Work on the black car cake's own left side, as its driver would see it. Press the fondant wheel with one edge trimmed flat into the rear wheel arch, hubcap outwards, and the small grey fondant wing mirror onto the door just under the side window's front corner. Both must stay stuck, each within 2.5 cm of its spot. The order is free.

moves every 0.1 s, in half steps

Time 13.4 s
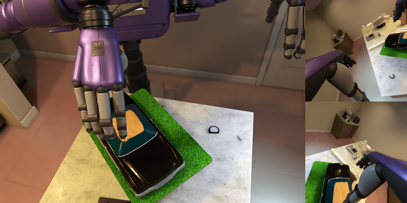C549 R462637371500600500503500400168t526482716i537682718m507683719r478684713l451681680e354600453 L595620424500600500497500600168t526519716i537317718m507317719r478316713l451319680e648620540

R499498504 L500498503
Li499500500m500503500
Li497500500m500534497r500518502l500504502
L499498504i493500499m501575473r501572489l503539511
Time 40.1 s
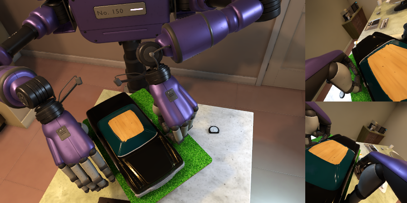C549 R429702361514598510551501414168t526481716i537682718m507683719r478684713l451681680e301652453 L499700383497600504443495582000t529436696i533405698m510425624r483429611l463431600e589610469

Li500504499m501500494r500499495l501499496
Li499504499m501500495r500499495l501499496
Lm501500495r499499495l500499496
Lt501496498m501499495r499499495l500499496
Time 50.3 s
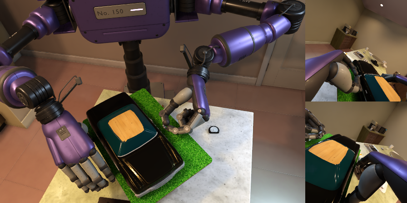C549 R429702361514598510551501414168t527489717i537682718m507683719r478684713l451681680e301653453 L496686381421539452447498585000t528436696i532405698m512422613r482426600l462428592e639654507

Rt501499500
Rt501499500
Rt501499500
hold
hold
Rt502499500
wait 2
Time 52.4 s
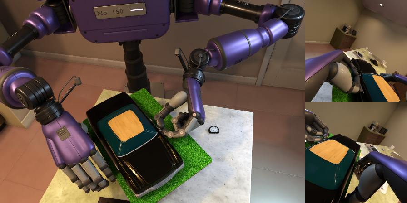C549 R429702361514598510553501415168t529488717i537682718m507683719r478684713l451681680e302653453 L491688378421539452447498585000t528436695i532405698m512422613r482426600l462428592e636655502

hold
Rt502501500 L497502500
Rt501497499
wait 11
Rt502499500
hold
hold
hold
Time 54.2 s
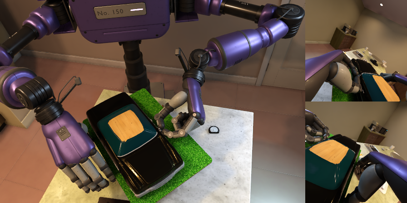C549 R429702361514598510553501415168t530487717i537682718m507683719r478684713l451681680e302653453 L491688378421539452447498585000t528436695i532405698m512422613r482426600l462428592e636655502

R500496503500500500500
hold
hold
hold
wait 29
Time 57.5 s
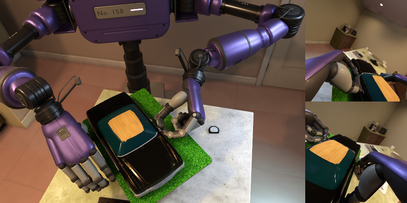C549 R429702361514598510553501415168t530487717i537682718m507683719r478684713l451681680e302653453 L491688378421539452447498585000t528436695i532405698m512422613r482426600l462428592e636655502

R497498503500498500500
R496498502500496500500 L494502500
R496498499500496500500t500499500
R497498497500496500500t497496500 L493502499
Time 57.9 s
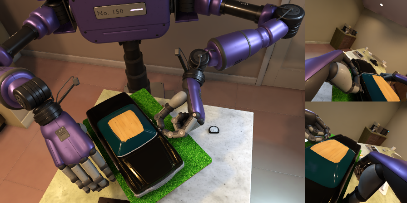C549 R428701361514598510556501417168t530486717i537683718m507683719r478684713l451681680e301653453 L491688378421539452447498585000t528436695i532405698m512422613r482426600l462428592e636655502

Rt496495500
hold
hold
hold
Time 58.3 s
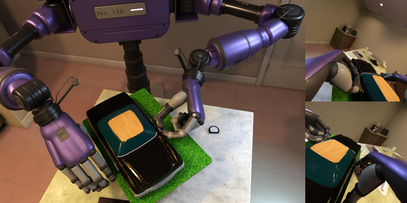C549 R428701360514598510556501417168t527481716i537682718m507683719r478684713l451681680e302653453 L491688378421539452447498585000t528436695i532405698m512422613r482426600l462428592e635655501

hold
hold
R499500501
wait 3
L496502502t500496499i500503499
L497500503t500497499i500502499m500500501r500500501
Lt500499500i500501500m500500501r500499500
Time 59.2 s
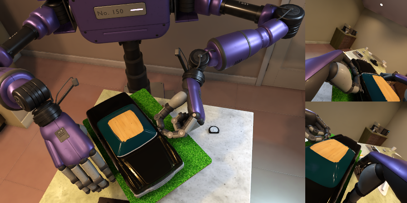C549 R428702360514598510556501417168t527481716i537683718m507683719r478684713l451681680e302653453 L491688378421539452447498585000t528436695i532405698m512422613r482426601l462428592e636655502

Lt500501500i500499500m500500499r500500499
Lt500503500i500498500m500500499r500500499
Lt500504500i500496500
Lt500505500i499495500
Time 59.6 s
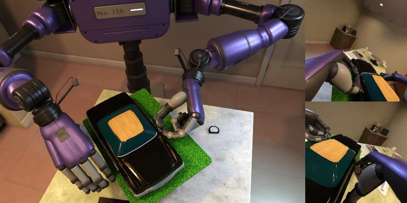C549 R428702360514598510556501417168t527481716i537683718m507683719r478684713l451681680e302653453 L491688378421539452447498585000t528439695i532404697m512422612r483426600l462428591e635655501

Lt501503500i499490500m499499506r500502507l500501503
Lt501501500i498489501m499500508r500502508l502505508
Li498491501m500501506r500501506l502505509
Li499494501m500500504r500500504l501502508
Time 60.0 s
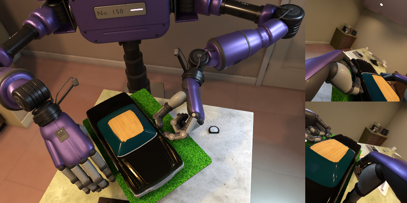C549 R428702360514598510556501417168t527481716i537683718m507683719r478684713l451681680e302653453 L491688378422539452447498585007t529442695i530393697m511422619r483429608l463432598e635655501

Lm500501509r500500504l500501509
Li499498501m500502507l500500509
Li500500501m500502507r500500504l501499509
Li500501501m500500504r500501503
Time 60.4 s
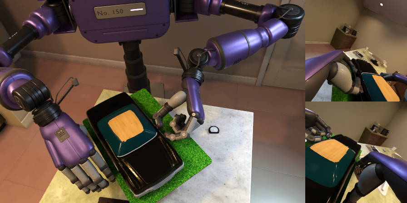C549 R428702360514598510556501417168t527481716i537683718m507683719r478684713l451681680e302653453 L491687378422539452447498584008t529441695i530391698m511425627r483428613l463433608e635655501

Li500502501l501498504
Li500503500r500501501l500498501
L501500501499502501500i500503500
L503500503i500503500l499498499
